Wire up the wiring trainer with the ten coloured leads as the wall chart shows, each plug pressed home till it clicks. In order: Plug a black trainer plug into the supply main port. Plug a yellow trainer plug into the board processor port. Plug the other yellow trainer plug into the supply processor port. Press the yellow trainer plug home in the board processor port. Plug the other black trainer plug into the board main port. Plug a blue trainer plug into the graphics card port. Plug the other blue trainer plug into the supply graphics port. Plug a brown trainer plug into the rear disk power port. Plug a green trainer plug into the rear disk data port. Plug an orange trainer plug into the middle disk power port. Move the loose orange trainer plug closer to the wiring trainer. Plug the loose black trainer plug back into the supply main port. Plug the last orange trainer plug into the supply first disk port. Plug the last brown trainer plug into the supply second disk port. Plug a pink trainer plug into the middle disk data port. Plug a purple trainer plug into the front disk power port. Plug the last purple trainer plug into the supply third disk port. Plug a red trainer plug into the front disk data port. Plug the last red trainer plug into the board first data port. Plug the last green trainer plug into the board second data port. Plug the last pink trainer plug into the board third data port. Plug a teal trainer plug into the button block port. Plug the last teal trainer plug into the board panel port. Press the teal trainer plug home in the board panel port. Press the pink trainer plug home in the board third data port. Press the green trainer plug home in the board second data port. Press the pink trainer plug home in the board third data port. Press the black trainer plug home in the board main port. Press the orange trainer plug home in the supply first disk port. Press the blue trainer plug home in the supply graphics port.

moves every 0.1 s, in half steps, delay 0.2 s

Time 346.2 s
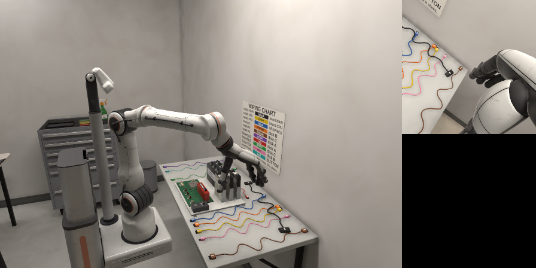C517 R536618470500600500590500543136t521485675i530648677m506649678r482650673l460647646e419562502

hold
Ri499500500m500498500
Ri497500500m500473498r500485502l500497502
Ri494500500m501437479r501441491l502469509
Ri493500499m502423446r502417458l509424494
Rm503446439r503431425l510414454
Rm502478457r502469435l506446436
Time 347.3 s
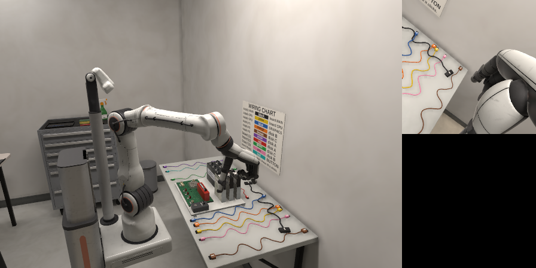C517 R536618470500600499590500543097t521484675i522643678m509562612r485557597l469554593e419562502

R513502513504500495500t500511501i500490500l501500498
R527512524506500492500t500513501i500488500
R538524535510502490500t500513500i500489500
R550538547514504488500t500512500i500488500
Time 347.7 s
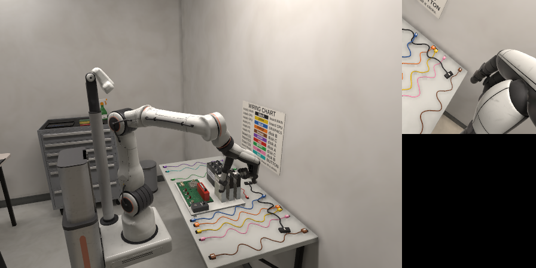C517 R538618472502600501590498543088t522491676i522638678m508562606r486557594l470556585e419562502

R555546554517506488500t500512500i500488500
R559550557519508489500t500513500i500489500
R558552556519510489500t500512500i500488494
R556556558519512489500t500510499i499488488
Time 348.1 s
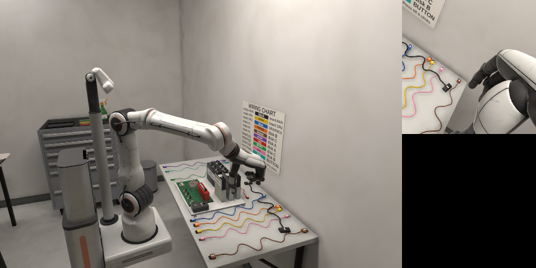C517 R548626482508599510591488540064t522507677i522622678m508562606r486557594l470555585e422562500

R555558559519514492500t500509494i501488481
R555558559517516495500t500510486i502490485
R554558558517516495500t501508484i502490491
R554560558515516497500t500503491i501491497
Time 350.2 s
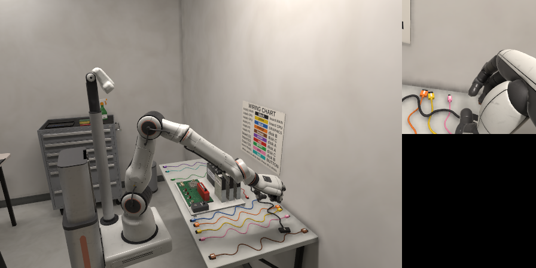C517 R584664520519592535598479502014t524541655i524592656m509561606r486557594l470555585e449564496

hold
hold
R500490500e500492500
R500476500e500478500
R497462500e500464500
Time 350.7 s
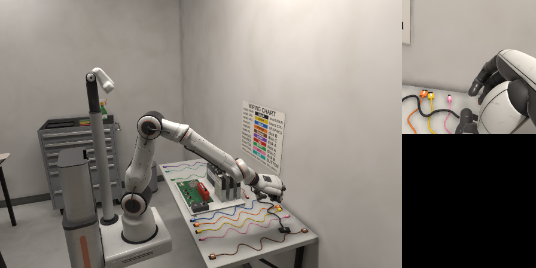C517 R584663520519592535598479502014t524541655i524592656m509561606r486557594l470555585e449564496

R497452500e497456500
R498444499e494454501
R498448499e497456500
R498456499e500458500
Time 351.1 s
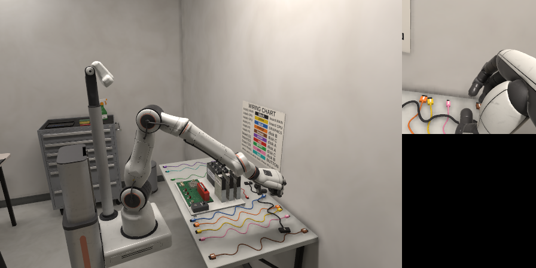C517 R584655520519592535598479502014t524541655i524592656m509561606r486557594l470555585e449558496

R498458499e500458500
R498456499e500458500
R497458500e500458500
R499460502e500458500
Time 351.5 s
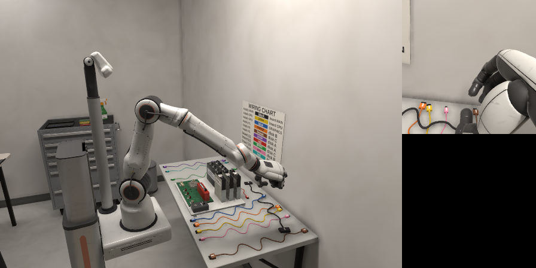C517 R584645520519592535598479502014t524541655i524592656m509561606r486557594l470555585e448548496

R499458502e500458500
R498458499e500458500
R498460499e500458500
R498470499e506460499
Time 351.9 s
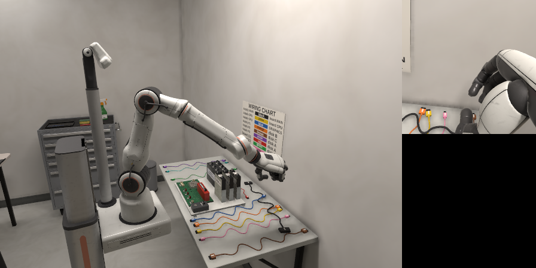C517 R584636520519592535598479502014t524541655i524592656m509561606r486557594l470555585e448539496

R498484499e506476499
hold
hold
R499496502
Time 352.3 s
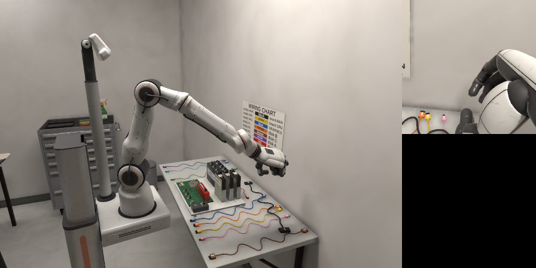C517 R584631520519592535598479502014t524541655i524592656m509561606r486557594l470555585e449532496

hold
hold
B499505499
B498515497
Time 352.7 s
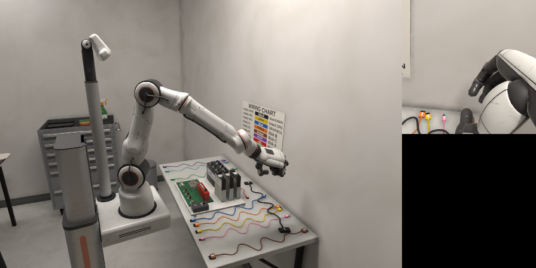C517 R584631520519592535598479502014t524541655i524592656m509561606r486557594l470555585e449532496

B497529494
B496541491
B495551489
B494557487
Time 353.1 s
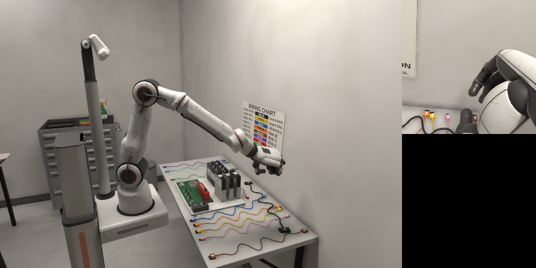C517 R580631525519592535598479501014t524541655i524592656m509561606r486557594l470556585e446532501

B493561486
B493560487
B494558487
B495551489
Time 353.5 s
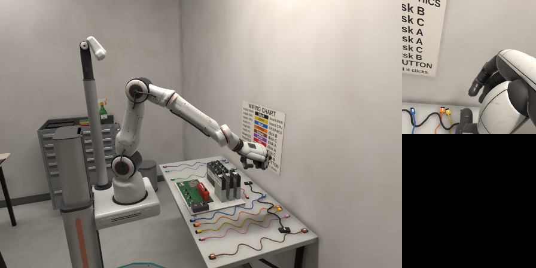C517 R568631540521592534598479497014t524541655i524592656m509561606r486557594l470556585e434532520

B496542491
B497530493
B498516496
hold
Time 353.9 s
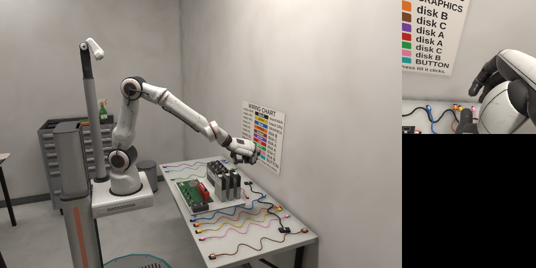C517 R559631554522592533597478494014t524541655i524592656m509561606r486557594l470556585e423532539

hold
hold
hold
hold
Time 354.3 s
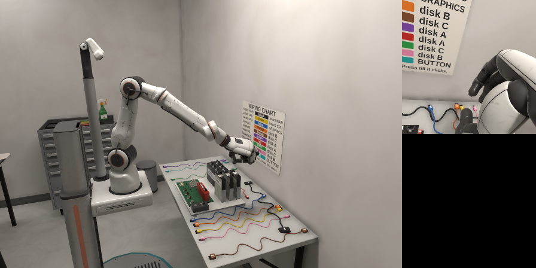C517 R558631554522592533597479494014t524541655i524592656m509561606r486557594l470556585e422532542

hold
hold
R508512509502504501500
R519526521503508502500
R529542534502514504500
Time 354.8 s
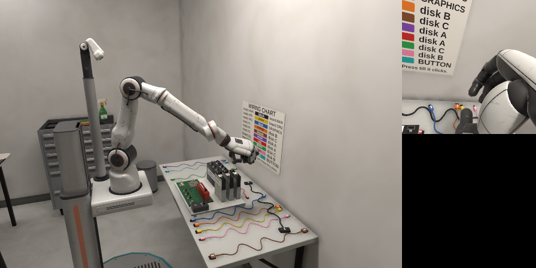C517 R558631554522592533597479494014t524541655i524592656m509561606r486557594l470556585e422532542

R536550541502518504500
R542560546503522505500
R547566550502524507500
R549568551501526506500
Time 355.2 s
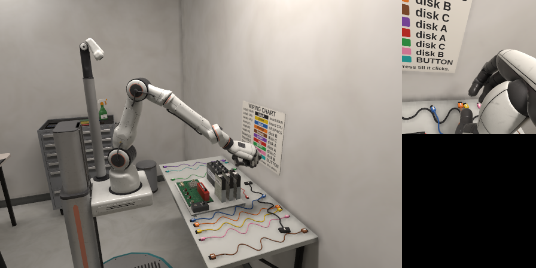C517 R563638560522592533597482486014t524541655i524592656m509561606r486557594l470556585e429534544

R546568552499528507500
R544570550498528509500
R543570549498530509500
R538570548497530510500
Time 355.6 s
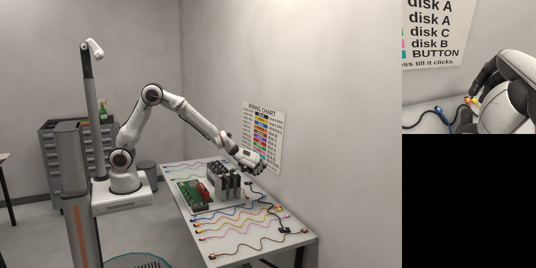C517 R574656571523592531593488466014t524541655i524592656m509562606r486557594l470556585e444541550

R537572547495532509500
R533572542497530508500
R527570537497528508500
R518556529498524506500
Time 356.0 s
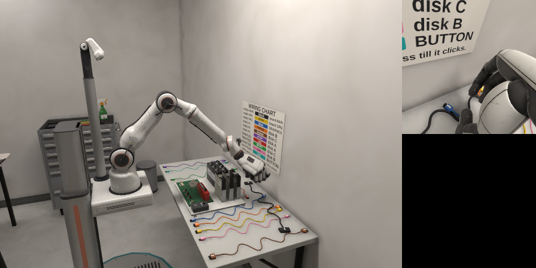C517 R582672582521595525584496447014t524541655i524592656m509561606r486557594l470556585e458553559

R509542520499516504500
R506528512498510503500
R503520505499506502500
R500512503
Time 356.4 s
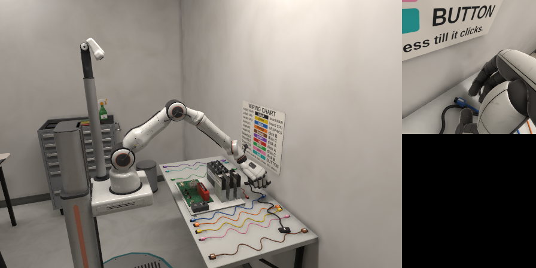C517 R587685588519596520574499433014t524541655i524592656m509561606r486557594l470556585e467564567

R497506500500500500500
hold
hold
hold
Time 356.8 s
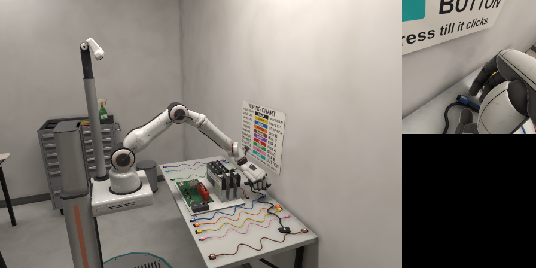C517 R587689589519596519572500431014t524541655i524592656m509561606r486557594l470556585e469567569

hold
hold
hold
R497498498
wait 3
R513502490507502508500
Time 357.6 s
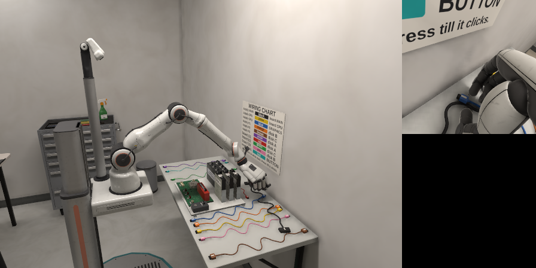C517 R587689589519596519572500431014t524541655i524592656m509561606r486557594l470556585e469567569

R525510481513504513500
R530520475519504518500
R526526477522502520500
R518528484514500514500
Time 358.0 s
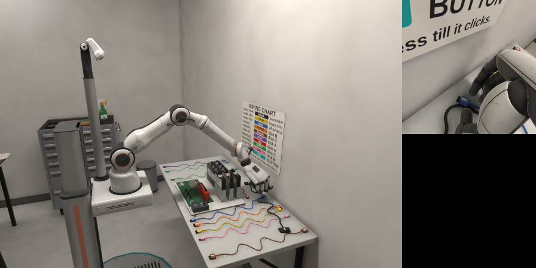C517 R589690587514596523571506430014t524541655i524592656m509561606r486557594l470556585e471570567

R509530492506500505500
R501524498
R500518497
R500510497
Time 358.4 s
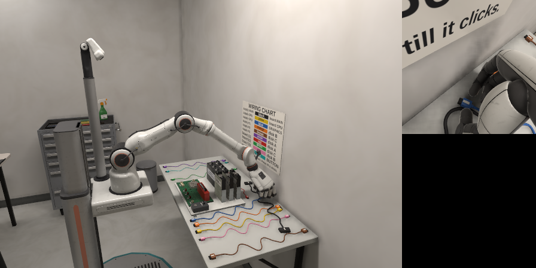C517 R593697585504594533569521431014t524541655i524592656m509561606r486557594l470556585e477578563

R498506499
hold
hold
hold
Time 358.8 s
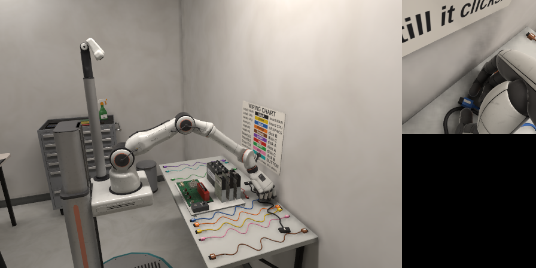C517 R593700584505594533569521431014t524541655i524592656m509561606r486557594l470556585e478580563

Rt500506500i500495500
hold
hold
Rt500502500i500495500
Rt500501500i501495500
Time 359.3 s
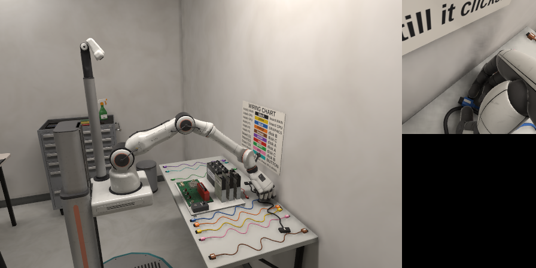C517 R593700584505594533569521431007t524546655i525588657m509561606r486557594l470556585e478580563

Rt500502500i501495500
Rt500503500i501495500
R498498499t500504500i500495500
Rt500504500i500495500
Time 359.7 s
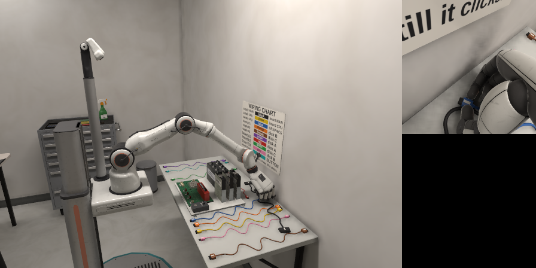C517 R593700584505594533569521431003t524548655i526583657m509561606r486557594l470556585e478580563

Rt500500499i500499499
Rt501505497i501493496m500500498r500500498l501500498
Rt502511494i503488493m500499495r500500496l501500496
R500498500t502516492i503484491r500500496
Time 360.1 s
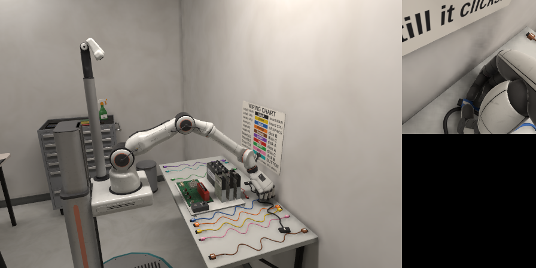C517 R593700584505594533569521431000t524550655i526581658m509561606r486557594l470556585e478580563

R498494499m500500495r500500496l501501496
R498490499t502517492i502484491m500500495r500500496l501501496
R498482496r500500496
R498476493500502500500m500500496r500501496l500501497
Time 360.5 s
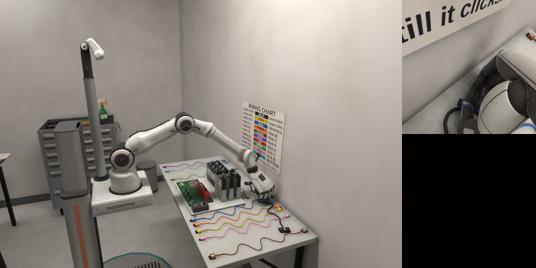C517 R593700584505594533569521431000t524549655i526581657m509561599r486557589l470556580e478580563

R496470486498504499500m500500496r499501496l500501497
R494466475498504499500
R490468458497508498500m500501496r499501496l500501497
R485474442495512493500
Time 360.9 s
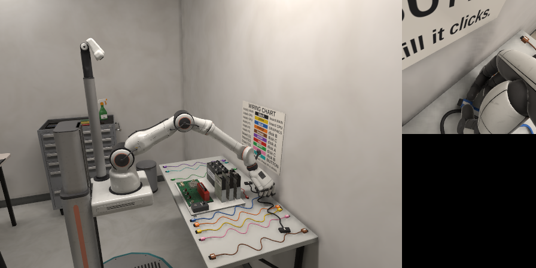C517 R593694582506594532568520429000t524550655i526580657m509561594r486558584l470558576e476577562

R483492435493514492500
R484508436495512493500m500502498r500502499l500501499
R489524450495510496500
R490528464495508496500
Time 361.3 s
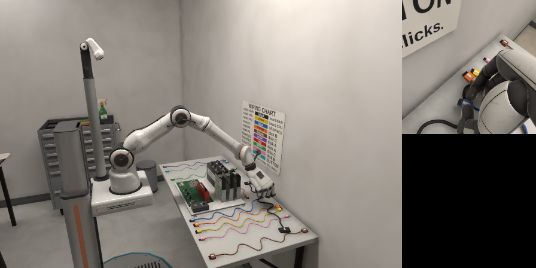C517 R591691570513595528562514423000t524550655i526580657m509562591r486558581l469559573e473570559

R492528481t502518491r500502499
R495520491498502499500
R497516495
R498510496
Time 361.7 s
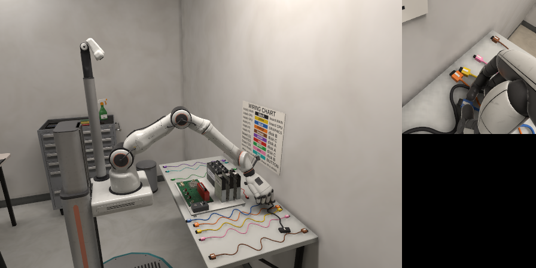C517 R589697563516595526559512420001t524550655i526581657m509564589r486561580l469559573e474571557

R498506499
hold
hold
hold
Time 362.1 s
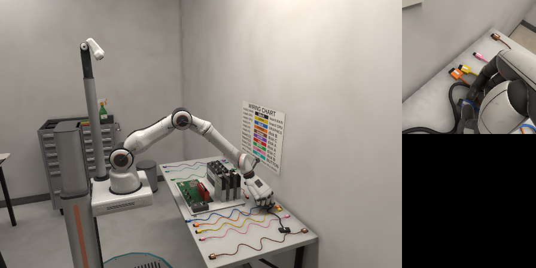C517 R589699562516595526559511420001t524550655i526581657m509564589r486561579l469559573e475572557

Rt501509496i502492496
Rt501500500i500499500
Rt500499500i500501500
R498498499t500498500i500502500
R498496499t500497500i500503500
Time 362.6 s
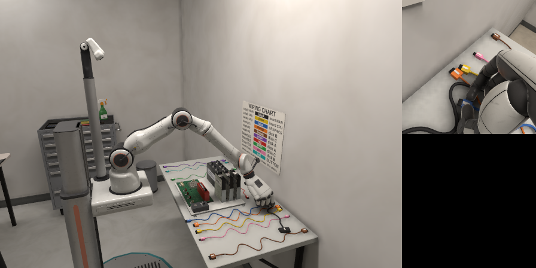C517 R589699562516595526559511420001t524549655i526580657m509564589r486561579l469559573e475572557

R498492499t500495500i499506500m500499504r500499502l500499502
R498484499t500492500i499510500m500498509r500500505l500500504
R498476499t500494499i499508499m500497511r500498505l500498505
R500468500t500497499m500499510r500497509l501497508
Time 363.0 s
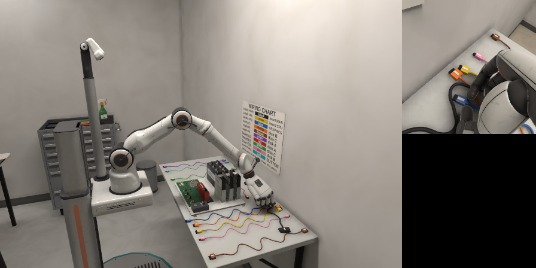C517 R589699562516595526559511420008t524545655i525586657m509563591r486560581l469559574e475572557

R499468502m500501507
R499480502m500501504r499501505l501499505
Rr500500503
R498498499m500500501r500500503l501500502
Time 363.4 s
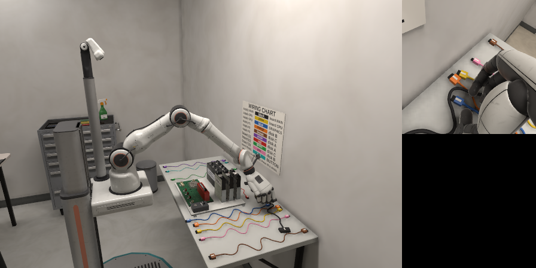C517 R590693562517595526559511420015t524541654i525592656m509561603r486557590l469556582e473569557

Rr500499502
R498496499t500497500i500503500
R500484497497494500500t499492500i499509500
R499472492494486501500t496487509i497513509
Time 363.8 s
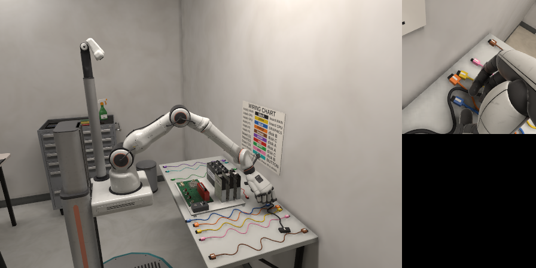C517 R589693562516595525559511420015t524541654i525592656m509562605r486558593l470556584e473569556

R501466480489478501500t496490509i497511510
R505468468485470503500
R508470455480462502500t500498503
R506476444476460504500t500499502
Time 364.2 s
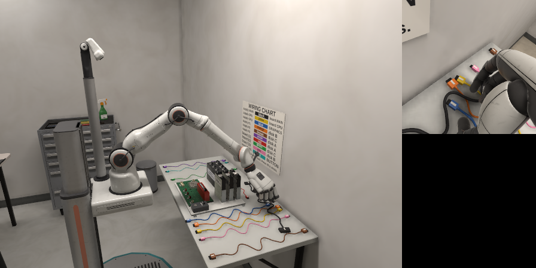C517 R590688560514597522566508425034t521529662i522606664m509562605r486558593l470556584e471566555

R505480435475460506500t500500501
R506482431476462504500t501499500
R506486425473462504500
R504490421471462505500
